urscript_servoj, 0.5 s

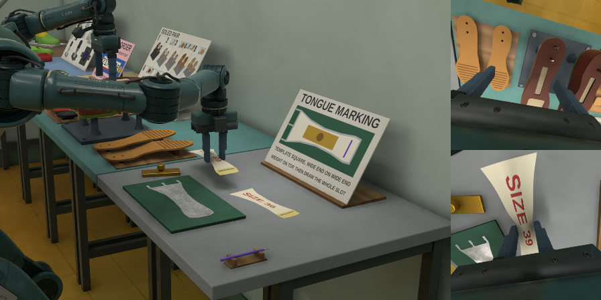R joints 82 25 -85 69 -98 89 -40, 569 -150 55, 1 0 -100, 99 -10 1, 30. L joints 96 58 -77 107 -82 106 -130, 427 273 205, 0 0 -100, 0 100 0, 110. Torso joints 310. Base. Camera -181 -1582 582, 46 84 -30, 88 -48 1
servoj([1.4381, 0.4402, -1.4789, 1.2104, -1.7026, 1.5538, -0.7039]) # right
rq_move(184) # right
servoj([1.6730, 1.0159, -1.3463, 1.8689, -1.4230, 1.8511, -2.2612]) # left
rq_move(0) # left
set_torso([0.310])
set_base([0.000, 0.000, 0.0000])

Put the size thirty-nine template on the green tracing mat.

servoj([1.4065, 0.7567, -1.4733, 1.6282, -1.6974, 1.5619, -0.6418]) # right
rq_move(186) # right
